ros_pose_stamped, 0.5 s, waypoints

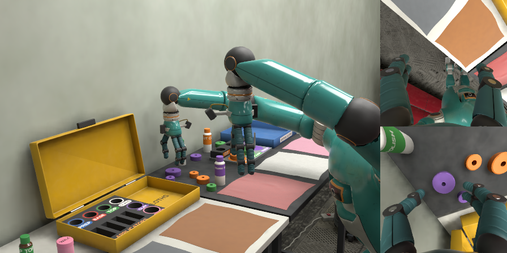R 642 -376 69, 0 0 -100, -49 87 0, 74, tips 0 -46 146, 12 45 147, -12 45 147. L 502 208 247, 0 0 -100, 0 -100 0, 126, tips 0 75 145, 12 -74 147, -12 -74 147. Base. Camera 708 1255 597, -8 -97 -24, -100 9 -3
right_pose: {position: {x: 0.6420, y: -0.3765, z: 0.0688}, orientation: {x: -0.256, y: 0.967, z: -0.002, w: 0.001}}
right_gripper: {position: 0.0741}
right_thumb: {thumb_x: 0.0000, thumb_y: -0.0463, thumb_z: 0.1456}
right_index: {index_x: 0.0115, index_y: 0.0450, index_z: 0.1465}
right_middle: {middle_x: -0.0115, middle_y: 0.0450, middle_z: 0.1466}
left_pose: {position: {x: 0.5021, y: 0.2078, z: 0.2466}, orientation: {x: 1.000, y: 0.000, z: 0.000, w: 0.000}}
left_gripper: {position: 0.1261}
left_thumb: {thumb_x: 0.0000, thumb_y: 0.0751, thumb_z: 0.1454}
left_index: {index_x: 0.0115, index_y: -0.0741, index_z: 0.1465}
left_middle: {middle_x: -0.0115, middle_y: -0.0741, middle_z: 0.1465}
base: {forward: 0.0000, left: 0.0000, turn_left: 0.000}

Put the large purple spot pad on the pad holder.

right_pose: {position: {x: 0.6412, y: -0.3765, z: 0.0173}, orientation: {x: -0.255, y: 0.967, z: -0.001, w: 0.002}}
right_gripper: {position: 0.0748}
right_thumb: {thumb_x: 0.0000, thumb_y: -0.0462, thumb_z: 0.1456}
right_index: {index_x: 0.0115, index_y: 0.0454, index_z: 0.1465}
right_middle: {middle_x: -0.0115, middle_y: 0.0453, middle_z: 0.1466}
left_pose: {position: {x: 0.5021, y: 0.2079, z: 0.2466}, orientation: {x: 1.000, y: 0.000, z: 0.000, w: 0.000}}
base: {forward: -0.0001, left: -0.0001, turn_left: 0.000}
